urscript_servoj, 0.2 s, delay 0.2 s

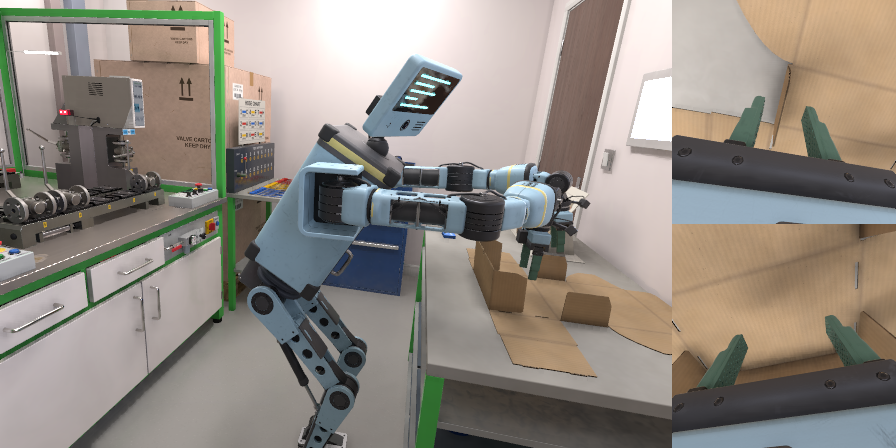R joints 121 11 -87 67 90 -94 56, 597 -48 92, -1 0 -100, 0 -100 0, 90. L joints 122 6 -82 32 81 -87 28, 727 146 118, 17 -1 -99, 2 -100 1, 44. Torso joints 365. Base. Camera 252 -1210 485, -18 95 -26, 98 21 6
servoj([2.1106, 0.1937, -1.5170, 1.1773, 1.5692, -1.6371, 0.9796]) # right
rq_move(46) # right
servoj([2.1361, 0.1003, -1.4390, 0.5604, 1.4109, -1.5243, 0.4813]) # left
rq_move(153) # left
set_torso([0.365])
set_base([0.000, 0.000, 0.0000])

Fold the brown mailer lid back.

servoj([2.0024, 0.1902, -1.5538, 1.1745, 1.4926, -1.5400, 0.9768]) # right
servoj([2.1368, 0.0262, -1.4405, 0.4092, 1.4024, -1.5024, 0.3960]) # left
